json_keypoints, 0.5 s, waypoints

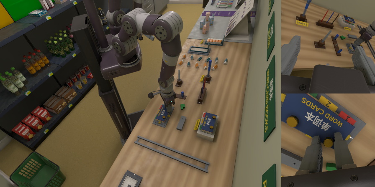R 204 -382 43, -1 1 -100, -6 100 1, 24. L 298 66 258, 41 -87 -29, -81 -49 33, 94. Base. Camera 39 -976 813, 3 71 -71, 96 -22 -17
{"right": {"points": [204.8, -382.6, 162.9, 204.9, -403.7, 42.7, 202.3, -359.8, 43.1]}, "left": {"points": [249.6, 169.7, 293.4, 252.6, 37.9, 277.2, 344.4, 93.9, 239.5]}, "base": [0.0, 0.0, 0.000]}

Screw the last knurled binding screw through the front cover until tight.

{"right": {"points": [204.8, -382.8, 163.5, 225.3, -388.3, 43.4, 183.3, -375.4, 43.7]}, "left": {"points": [249.2, 170.0, 293.4, 252.2, 38.1, 277.3, 344.1, 94.1, 239.6]}, "base": [0.2, -0.4, 0.000]}
